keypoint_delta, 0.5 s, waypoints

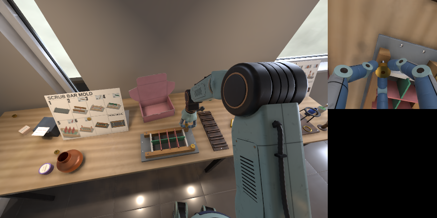R 145 658 421, 0 100 0, -9 0 -100, 20, tips 0 -17 146, 16 9 146, -16 9 147. Base. Head 8 50. Camera 746, 0 77 64, 100 0 0

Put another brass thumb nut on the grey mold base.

R502512500498501486501501515t500506498i492497497m509494495
